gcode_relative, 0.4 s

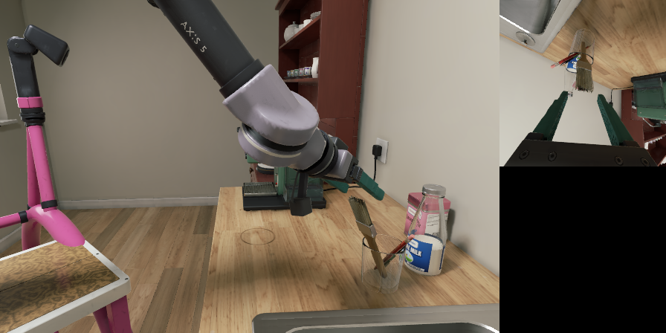R 574 513 1126, 14 82 -55, -99 12 -8, 58. Camera 783 -4 1316, -65 71 -27, 74 68 -1

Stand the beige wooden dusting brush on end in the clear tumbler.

G91 G1 X-9.5 Y-52.6 Z45.5
